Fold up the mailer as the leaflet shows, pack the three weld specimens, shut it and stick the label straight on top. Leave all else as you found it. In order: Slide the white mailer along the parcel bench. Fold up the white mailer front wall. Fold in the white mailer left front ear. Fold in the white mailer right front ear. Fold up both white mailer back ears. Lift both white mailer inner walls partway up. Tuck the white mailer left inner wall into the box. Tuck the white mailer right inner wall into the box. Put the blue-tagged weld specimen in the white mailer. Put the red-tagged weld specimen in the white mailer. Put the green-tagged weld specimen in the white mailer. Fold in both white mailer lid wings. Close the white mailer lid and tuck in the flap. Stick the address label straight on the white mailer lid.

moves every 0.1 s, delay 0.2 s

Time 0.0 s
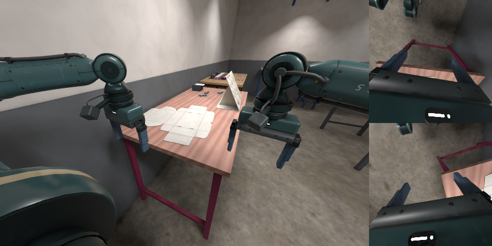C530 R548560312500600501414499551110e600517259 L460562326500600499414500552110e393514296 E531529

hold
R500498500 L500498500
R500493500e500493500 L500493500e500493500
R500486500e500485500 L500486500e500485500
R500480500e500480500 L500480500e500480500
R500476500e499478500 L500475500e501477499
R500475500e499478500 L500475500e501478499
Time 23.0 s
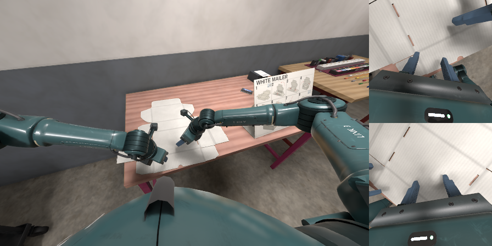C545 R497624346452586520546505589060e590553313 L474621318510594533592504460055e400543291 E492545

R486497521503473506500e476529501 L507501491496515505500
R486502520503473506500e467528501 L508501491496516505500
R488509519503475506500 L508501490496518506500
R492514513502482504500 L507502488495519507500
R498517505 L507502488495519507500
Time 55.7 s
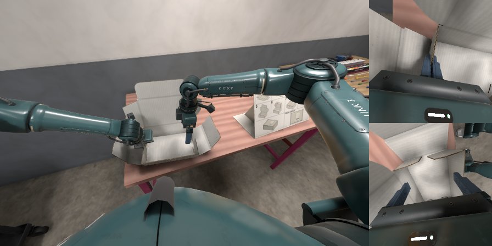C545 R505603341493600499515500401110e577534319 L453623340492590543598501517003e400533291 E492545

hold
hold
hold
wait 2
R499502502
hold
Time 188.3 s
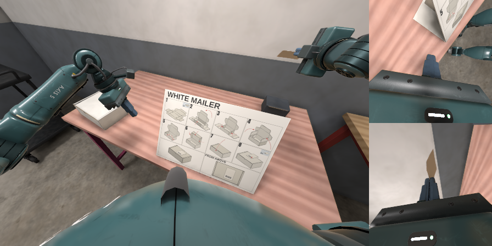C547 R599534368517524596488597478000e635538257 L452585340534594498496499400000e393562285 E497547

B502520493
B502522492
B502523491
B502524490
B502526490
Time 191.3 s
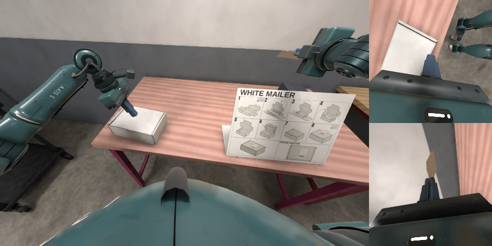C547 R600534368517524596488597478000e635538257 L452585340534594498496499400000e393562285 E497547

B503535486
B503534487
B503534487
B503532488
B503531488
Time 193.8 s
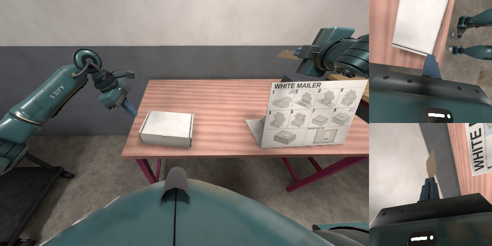C547 R600534368517524596488597478000e635538257 L452585340534594498496499400000e393562285 E497547

R450506491500496500500
R445507490500495500500
R444508490500495500500
R443508490500496500500 L501500501
R443508490500496500500e477507541 L507500506
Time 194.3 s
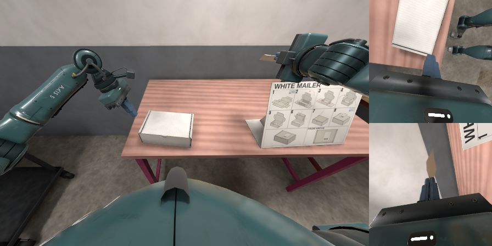C547 R582536365512524596490597477000e631541267 L452585340534594498496499400000e393562285 E497547

R443509490500495500500e472506541 L514500511500501500500
R444510490500495500500e470508540 L520500515500502500500
R445513490500495500500 L523501518500502500500
R445518490500495500500 L525500519500502500500
R447522490500495500500 L525500519500502500500
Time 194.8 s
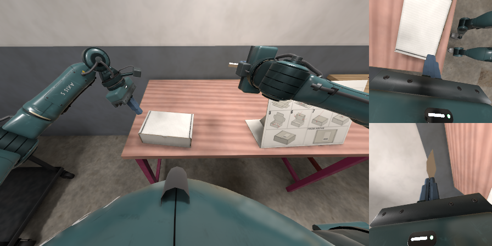C547 R548542358502524597492597476000e618546289 L458585344534594497494499400000e398562290 E497547

R450526491500496500500 L525500519
R453531491499496500500e461518520 L525501519501502500500
R456535491500496500500e464518515 L524501519
R458539492500496500500e466521510 L524500519500502500500
R461541493500496500500e468524505 L521500516
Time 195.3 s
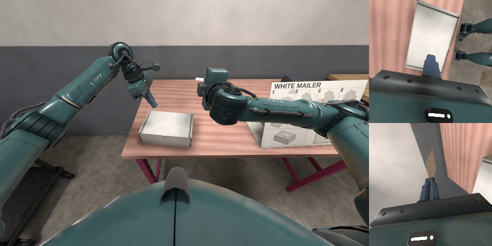C547 R519555353495525597494597475000e596555305 L472585355534594496491499400000e412559300 E497547

R463543493500497500500e469523503 L517500513501501500500
R464545493500497500500 L509500507
R464544493500497500500
R467541493499497500500 L500500500500500500500
R472535494499497500500
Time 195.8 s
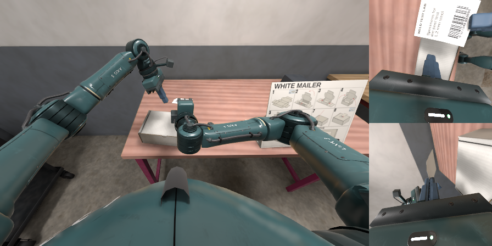C547 R497577349489524596495597475000e578567308 L481585363534594495488499401000e424555305 E497547

R484521497
R495507499500499500500
hold
hold
R500499500
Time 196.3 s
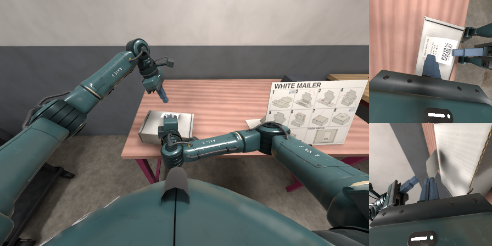C547 R486592347486525596496597475000e568575306 L481585363534594495488500401000e424555305 E497547

hold
R500499500 L499500501
R500498500
hold
hold
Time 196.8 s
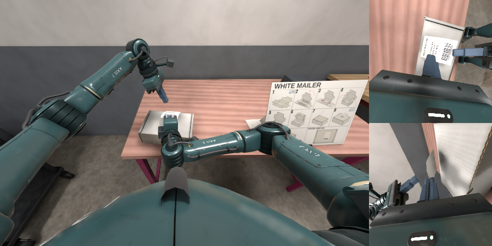C547 R486592347485525596496597475000e568575306 L481585363534594495488499401000e424555305 E497547

hold
R501503495500499500500e501499500 L503503499
R502506490e503501499 L505508498
R502509493e502503498 L507513498
R501511498 L508515499
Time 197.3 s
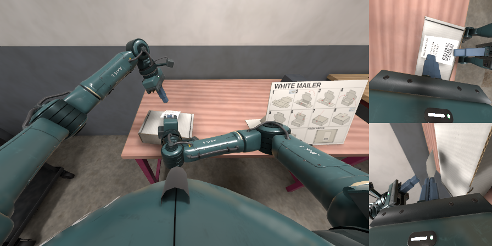C547 R486592347485525596496597475000e568575306 L481585363534594496488500401000e424555305 E497547

R500514498 L509517500
R499517496 L509519499
R499517495 L509519498
R499516495 L508518499
R500514496 L505516500
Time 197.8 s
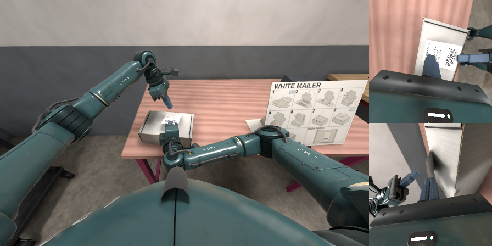C547 R486598344485525596496597475000e568578304 L486593362534594495488499401000e426559305 E497547

R500512496 L503513500
L501508499
R499502499
hold
hold
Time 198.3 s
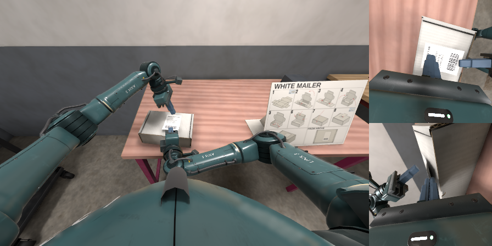C547 R486606341485525596496597475000e568582302 L489602362534594495488499401000e428563304 E497547

L500508501
L499516501
L499516500
L500512500
L500509500
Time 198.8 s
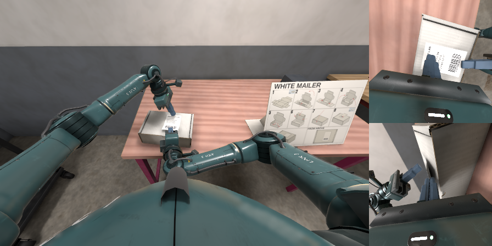C547 R486606341485525596496597475000e567582302 L489605362534594495488499401000e428564304 E497547

R500500500500499500514 L500507500
R500499500
R500498500
R501498499
R501498496
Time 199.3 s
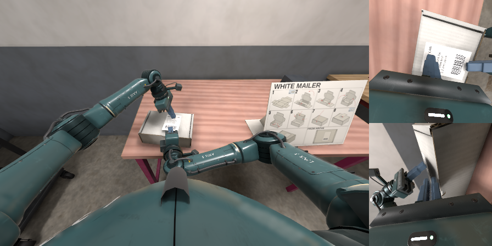C547 R486606341484524596496597475011e568582302 L489609362534594496488500401000e428566303 E497547

R502497489
R503496483e499501500 L500504499
R504494481 L499499497
R507491481500500500516 L499494492
R526485484 L498492483
